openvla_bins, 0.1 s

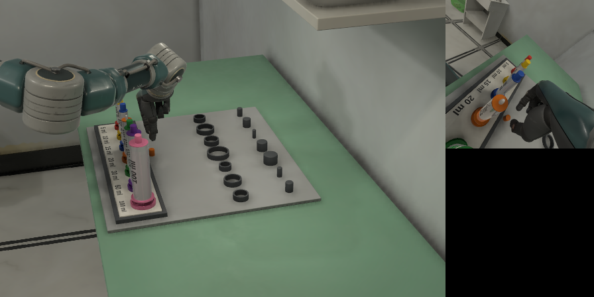R -164 -39 1682, 2 88 47, -33 -43 84, 10, tips 15 28 124, 16 62 124, 6 44 73, -10 41 65, -21 39 59. Camera 805, -2 -89 -46

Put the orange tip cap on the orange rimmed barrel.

128 128 128 128 128 128 29 128 127 128 128 129 128 128 128 129 128 128 129 128 128 128
